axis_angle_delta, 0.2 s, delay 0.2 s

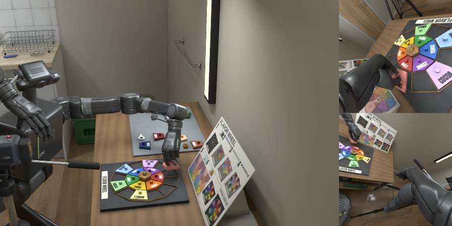R 266 -274 394, -1 1 -100, 100 0 -1, 96, tips 15 -12 123, 21 106 124, 4 106 125, -13 107 122, -28 104 102. L 614 135 81, 3 2 -100, 1 100 2, 2, tips 16 -35 124, 16 -57 125, 7 -45 63, -10 -43 56, -22 -41 51. Base. Camera 1021 -1233 997, -25 87 -43, 96 28 -1

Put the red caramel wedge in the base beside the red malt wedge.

right thumb: 0.0 0.0 0.0
left position: -0.3 -0.1 -3.1; rotation: 0.63 -0.64 -0.44 3.5; gripper: 0.0; thumb: 0.1 -1.1 -0.4; index: 0.2 1.0 -0.3; middle: 0.0 0.0 0.0; ring: 0.0 0.0 0.0; little: 0.1 0.1 0.0
base: 0.0 0.0 0.0
